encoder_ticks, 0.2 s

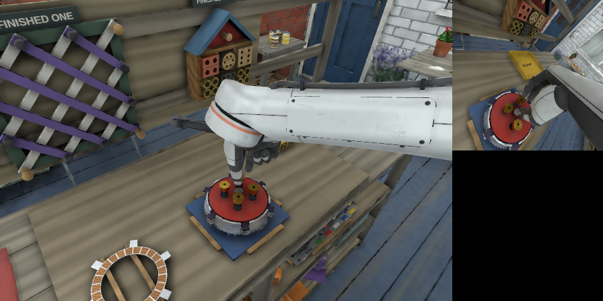R joints -19 1 105 -65 82 68, 585 43 157, 3 -3 -100, 53 -85 4, 29, tips 21 41 176, 33 92 178, 9 92 177, -14 57 94, -30 56 85. Torso joints 403. Base. Camera 238 390 614, 59 -51 -63, -63 -77 3
1826,2063,3237,1310,2982,2819,29,21,41,176,33,92,178,9,92,177,-14,57,94,-30,56,85,403,0,0,2048

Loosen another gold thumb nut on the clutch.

1828,2141,3147,1273,3133,2868,30,21,41,176,34,93,178,9,92,178,-14,57,94,-30,56,84,403,0,0,2048
